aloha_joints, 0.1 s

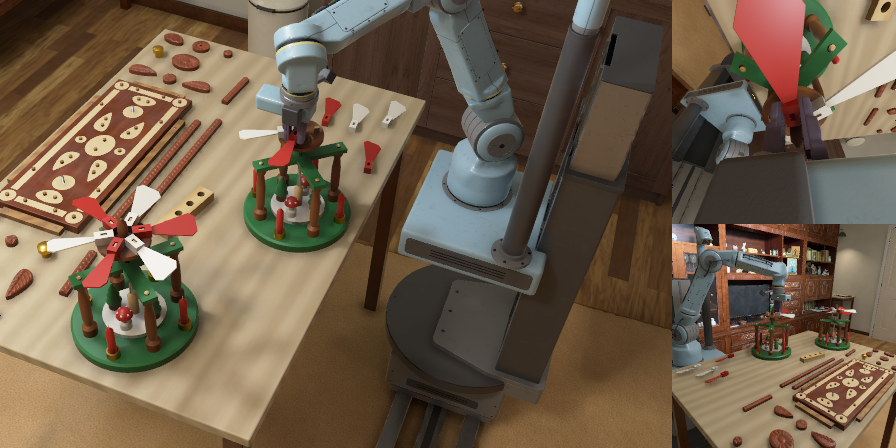R joints -31 22 27 85 -41 95 -59, 379 372 235, 0 -7 -100, 100 0 0, 15. Torso joints 373. Base. Camera -42 1494 1163, 20 -69 -69, -93 -35 8
[-0.548, 0.382, 0.474, 1.475, -0.715, 1.657, -1.030, 0.21, 0.373, 0.000, 0.000, 0.000]

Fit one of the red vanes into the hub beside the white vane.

[-0.546, 0.385, 0.474, 1.496, -0.705, 1.632, -1.017, 0.00, 0.373, 0.000, 0.000, 0.000]
